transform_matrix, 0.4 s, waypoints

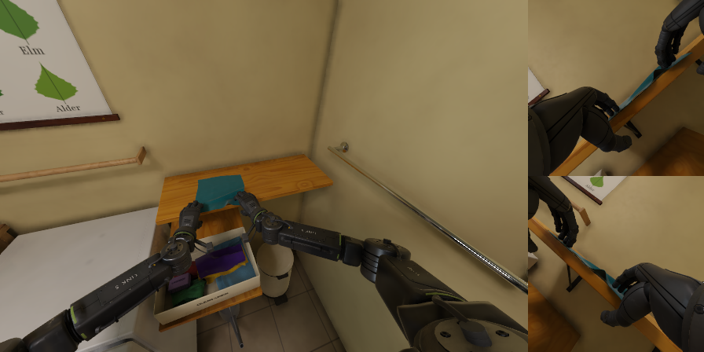R 637 -111 249, 70 19 -69, 66 18 73, 43, tips 13 14 105, 18 69 105, 3 69 105, -10 67 102, -23 69 92. L 641 38 248, 70 -19 -69, -67 17 -72, 45, tips 13 -12 104, 18 -70 105, 3 -70 105, -11 -67 102, -23 -69 92. Base. Head -20 35. Camera 137 -31 751, 76 -28 -58, -34 -94 0
right matrix: -0.261 0.663 0.702 0.637 0.965 0.178 0.191 -0.111 0.002 0.727 -0.686 0.249; gripper: 0.043; thumb: 0.013 0.014 0.105; index: 0.018 0.069 0.105; middle: 0.003 0.069 0.105; ring: -0.010 0.067 0.102; little: -0.023 0.069 0.092
left matrix: -0.256 -0.671 0.697 0.641 -0.967 0.173 -0.189 0.038 0.006 -0.722 -0.692 0.248; gripper: 0.045; thumb: 0.013 -0.012 0.104; index: 0.018 -0.070 0.105; middle: 0.003 -0.070 0.105; ring: -0.011 -0.067 0.102; little: -0.023 -0.069 0.092
base: 0.000 0.000 0.000
head: -0.350 0.619

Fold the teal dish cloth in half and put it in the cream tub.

right matrix: -0.261 0.570 0.779 0.637 0.965 0.155 0.211 -0.111 -0.001 0.807 -0.590 0.246; gripper: 0.042; thumb: 0.013 0.012 0.104; index: 0.018 0.067 0.105; middle: 0.003 0.068 0.105; ring: -0.010 0.067 0.101
left matrix: -0.257 -0.575 0.777 0.641 -0.966 0.145 -0.212 0.037 0.009 -0.805 -0.593 0.246; gripper: 0.036; thumb: 0.013 -0.021 0.104; index: 0.018 -0.063 0.105; middle: 0.003 -0.067 0.105; ring: -0.011 -0.063 0.102; little: -0.023 -0.065 0.092
